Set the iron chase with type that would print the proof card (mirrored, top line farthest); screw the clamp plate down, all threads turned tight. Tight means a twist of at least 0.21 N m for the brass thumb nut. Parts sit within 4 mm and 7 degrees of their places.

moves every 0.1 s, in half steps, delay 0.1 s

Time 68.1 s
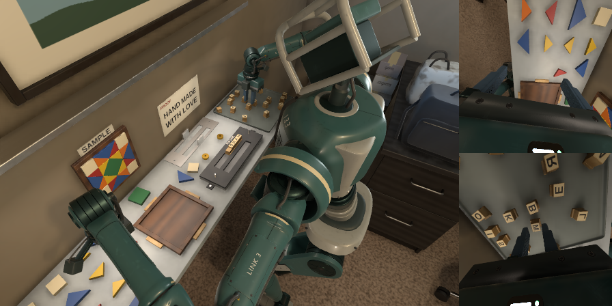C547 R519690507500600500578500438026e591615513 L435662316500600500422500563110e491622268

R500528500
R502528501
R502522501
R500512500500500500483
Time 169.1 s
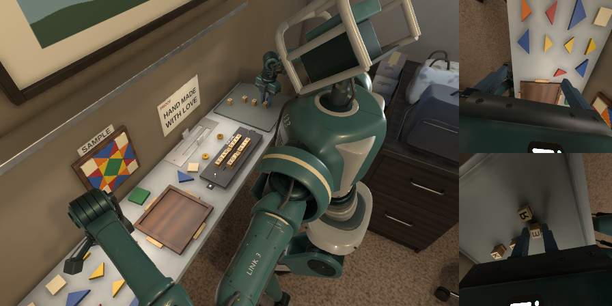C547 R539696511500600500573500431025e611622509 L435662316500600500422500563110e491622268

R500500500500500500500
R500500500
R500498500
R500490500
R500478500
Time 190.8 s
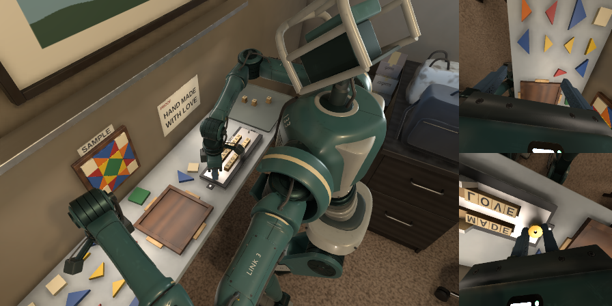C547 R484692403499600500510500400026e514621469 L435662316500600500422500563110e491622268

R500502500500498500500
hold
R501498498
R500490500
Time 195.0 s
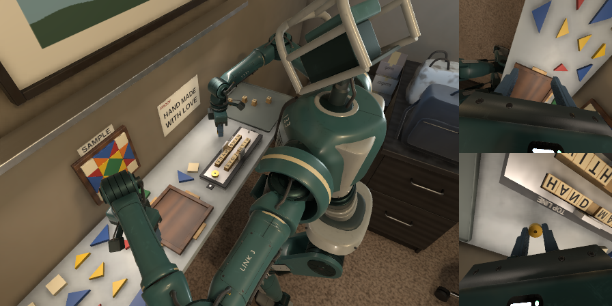C547 R487690459500600500519500402027e546617503 L446667336500600500401500516058e483622273

R546456505500482500500 L561526607503414500500
R559472505500480500500 L561526607503414500500
R566490506501480498500 L560528606501414498500
R569500506500480497500 L560528606501414498500
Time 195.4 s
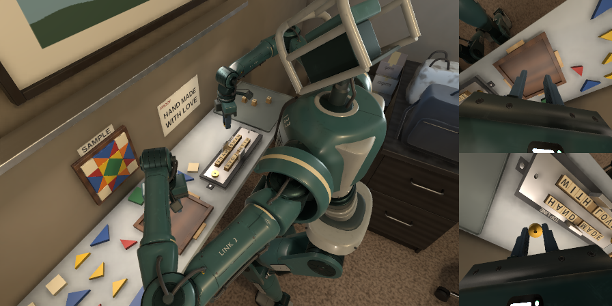C547 R496682459499600500531500405027e553614506 L457672356500600500408499462035e472622282

R571502506498482499500 L561528607503414500500
R567502505500482500500 L560528609502414501500
R554502504501486498500 L563530611500410500500
R539502504501490498500 L561530610501412498500e458518635
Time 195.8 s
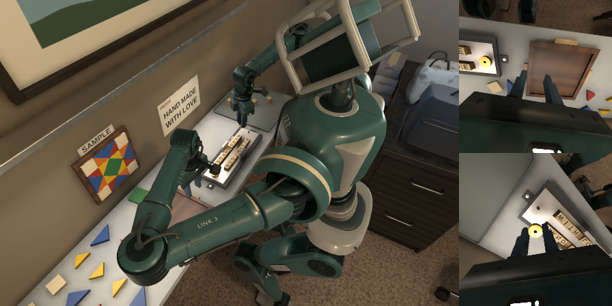C547 R510682460499600500544500410027e565615510 L470678378500600500447500415035e457625305

R521500503500494500500 L551526594503424500500e475512615
R510500501 L540522571502442501500e487512589
R504500498 L525516545500462500500e495514556
L513508524501478498500
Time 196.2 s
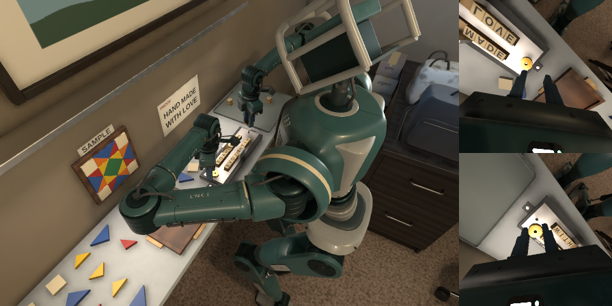C547 R516683461499600500549500413027e570615512 L482685400500600499503499400035e451629333

L505502510
hold
L500500500500500500500
hold
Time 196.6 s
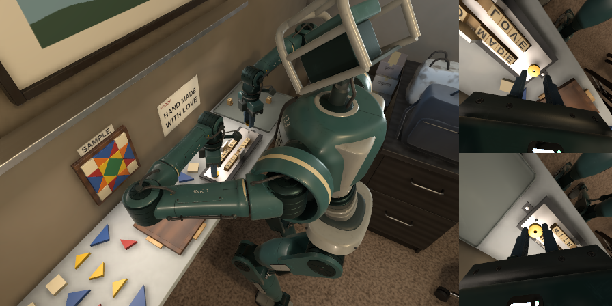C547 R516682461500600500548500412027e570615512 L484685402500600500510500400035e451629334

hold
R503512500
R504524498
R504530498
R501528498
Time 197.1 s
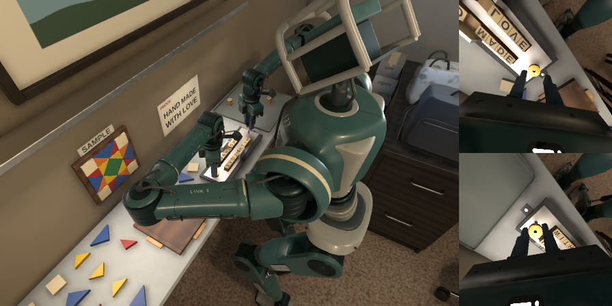C547 R517686461500600500548500413027e570617512 L484685402500600500510500400035e451629334

R500520497
R498514499
R500510500
R500510500
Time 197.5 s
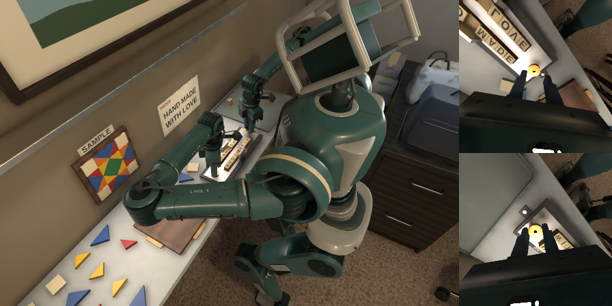C547 R517690460500600500548500412027e569619512 L483685402500600500510500400035e451629334

Re498496499
hold
L500500500
hold
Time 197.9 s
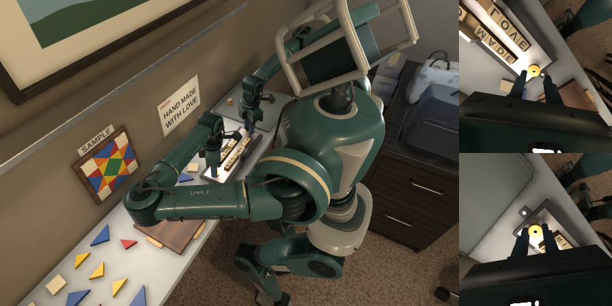C547 R517691460500600500548500412027e569619512 L483685402500600500510500400035e450630334

R500502500 L502502501
R500506500 L503504505
R500508500 L505508507
R500506500 L505516504
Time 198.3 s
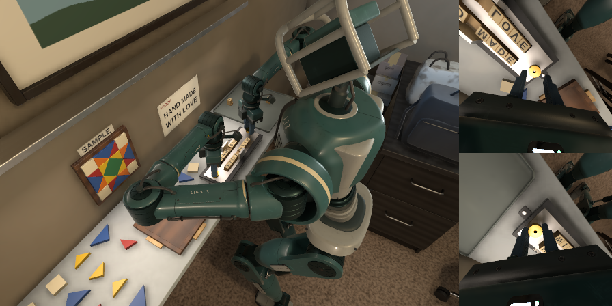C547 R517692460500600500548500412027e568619512 L484686402500600500510500400035e450630335

R500504500 L502522501
L500524500
L500524500
L499518502
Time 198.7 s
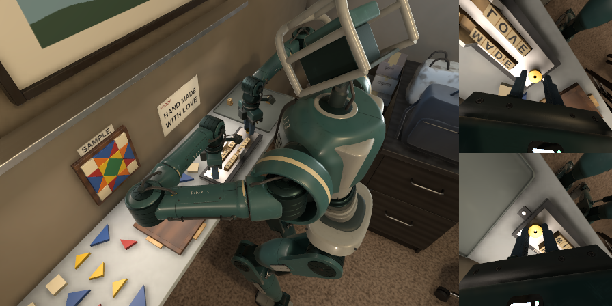C547 R517692460500600500548500412027e568619512 L484690402500600500510500400035e451633335

L499510502500500500479
hold
hold
hold
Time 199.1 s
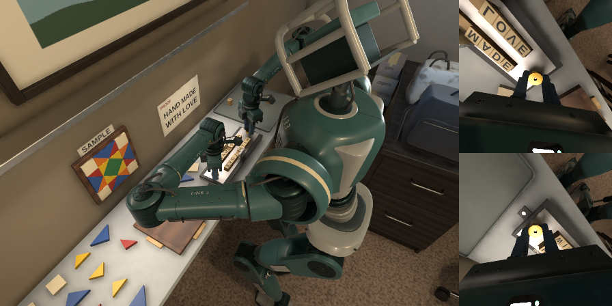C547 R517692460500600500548500412026e568619512 L484692403500600500510500400027e451634335

R500504503500508500500 L500500500500508500500
R500504503500548500500 L500500500500546500500
R502504501500592500500 L500500500500588500500
R502504501500614500500e500506500 L500500500500608500500
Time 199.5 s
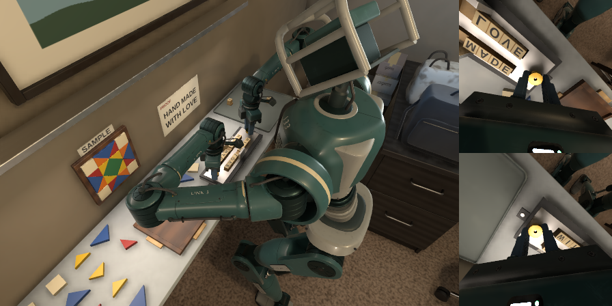C547 R517692460500600500527500404026e568620512 L484692403500600500487500401027e451634335

R502504501498618499500 L500500500500614500500e499484502
R500504500497618500500 L500500500499614502500
R500504500499618502500 L500500500499614502500
R500504500499618502500 L500500500500614500500
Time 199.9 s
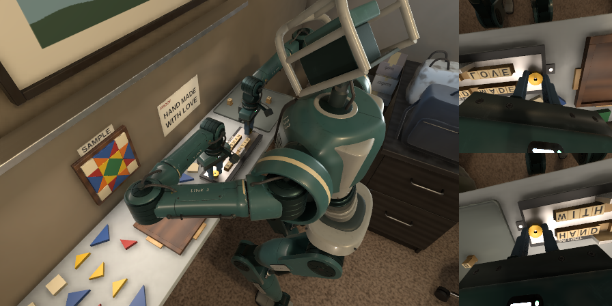C547 R517692460500600500445500417026e568620512 L484692403500600500418500443027e451631336

R500504500499618502500e500502500 L500500500500614500500
R500504500499620502500 L500500500499614502500
R500504500499620502500 L500500500499614502500
R500504500499618502500 L500500500497614500500
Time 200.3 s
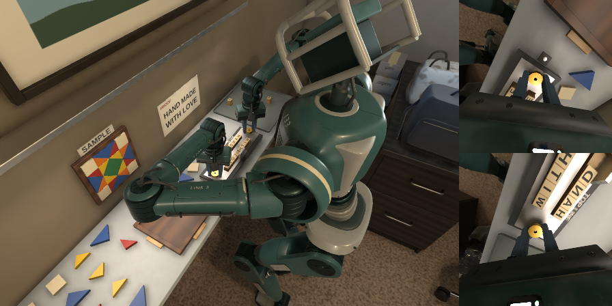C547 R517692460500600500401500489026e569621512 L484692403500600500403500524027e450629336

R500504500499618502500e502506501 L500500500498614499500
R500504500499618502500 L500500500500612500500
R500504500499618502500 L500500500500614500500
R500504500499618502500e502506501 L500500500497614500500
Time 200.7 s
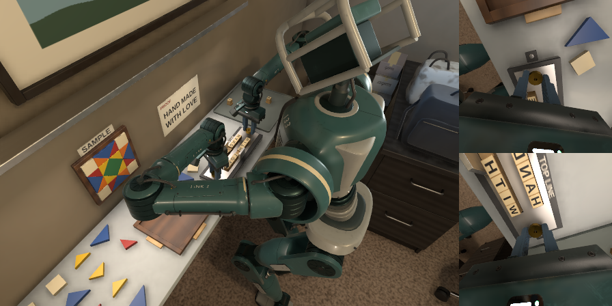C547 R517692460500600500427500569026e569623512 L484692403500600500452500588027e450627336

R499504502500618500500 L500500500497614500500
R499504502500618500500 L500500500498614499500e499486502
R499504502499618502500e500502500 L500500500498614499500
R499504502499618502500 L500500500499614502500
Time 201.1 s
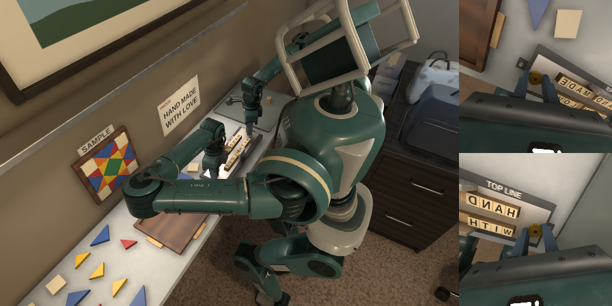C547 R517692460500600500506500600026e569624512 L484692403500600500534500594027e450625336

R499504502500618500500 L500500500499614502500
R499502502500618500500 L500500500499614502500
R499502502500618500500 L500500500497614500500
R499502502500618500500e500506500 L500500500499614502500
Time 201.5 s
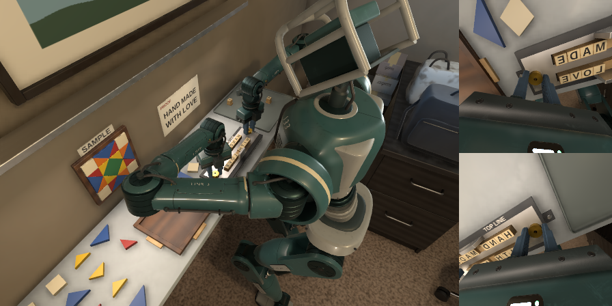C547 R517692460500600500580500560026e569626512 L484692403500600500593500537027e450624337

R499502502499618502500 L500500500499606502500
R499502502499618502500 L500500500500568500500
R499502502500610500500e502504501
R499502502500570500500 L500500500500504500500
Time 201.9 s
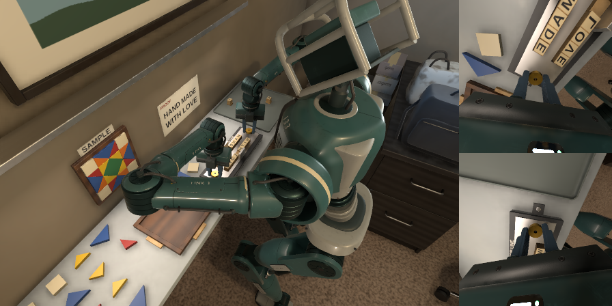C547 R517692460500600500598500479026e570627512 L484692403500600500597500477027e450623337

R499502502500526500500
hold
hold
R499502502500500500510 L500500500500500500510
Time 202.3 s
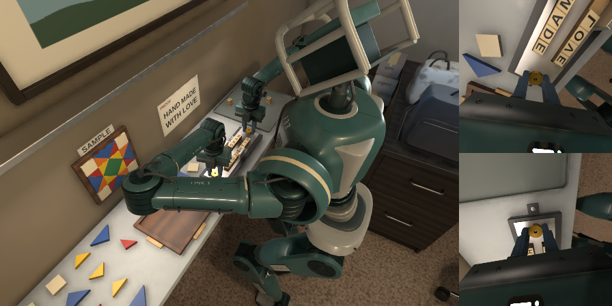C547 R517692460500600500591500459026e570627512 L484692403500600500597500477027e450623337

R499502502500500500509 L500500500500500500508
R500502500
hold
R501500498500492500500 L500500500500492500500
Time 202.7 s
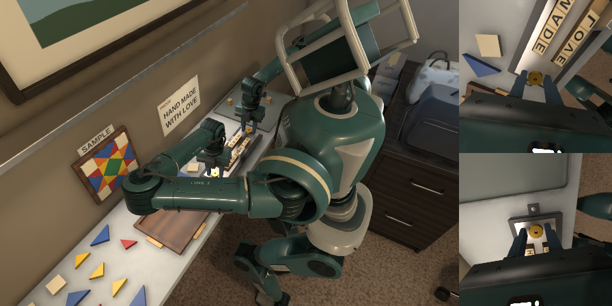C547 R517693460500600500591500459035e570627512 L484692403500600500597500477035e450623337

R500500500500452500500 L500500500500452500500
R500500500502410501500 L500500500500410500500e500502500
R500500500502390501500e502492501 L500500500500390500500
R500500500500388500500 L500500500500388500500
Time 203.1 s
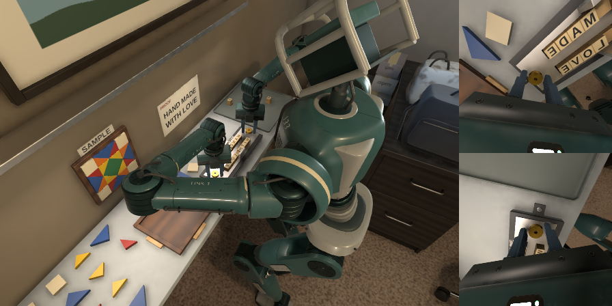C547 R517693460500600500600500502035e570627512 L484692403500600500598500520035e450623337

R500500500501386498500 L500500500502386501500
R500502500501386498500e499494502 L500502500503386500500
R500498500500386500500 L500500500501386498500
R500498500500386500500 L500500500500386500500
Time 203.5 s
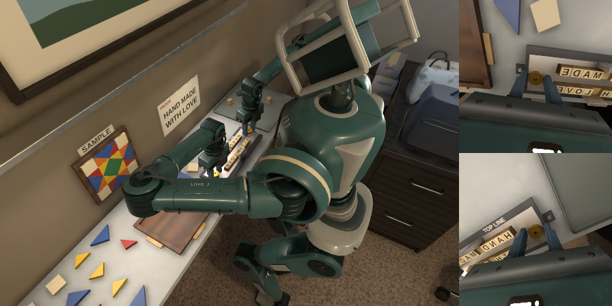C547 R517693460500600500565500576035e569626512 L484692403500600500550500587035e450625337

R500500500500384500500e498490499 L500500500500386500500e498504499
R500500500500384500500 L500500500503386500500
R500500500502386501500 L500500500503384500500
R500500500502386501500 L500500500500384500500
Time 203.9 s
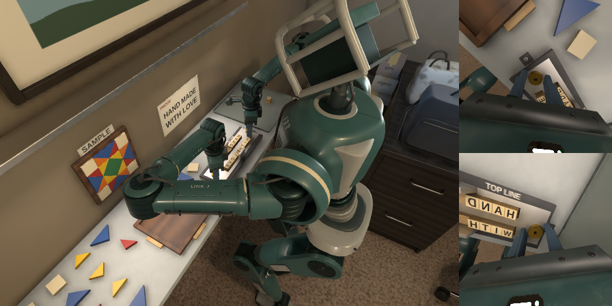C547 R517693460500600500486500599035e569624512 L484692403500600500469499595035e450626336

R502500501501386498500e498492499 L500500500500386500500
R500500500501386498500 L500500500500386500500
R498500499500386500500 L500500500501386498500e500504494
R500502500500386500500 L500502500503386500500
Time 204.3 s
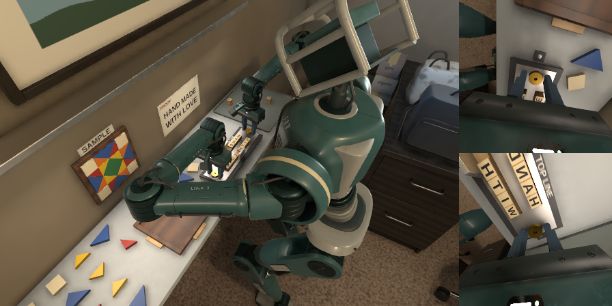C547 R517693460500600500411500547035e569623512 L484692403500600500404500529035e450629336

R500500500500386500500 L500500500502386501500
R500500500501384498500e498492499 L500500500500384500500e502508501
R500500500501386498500 L500500500500386500500
R500500500501386498500 L500500500500386500500
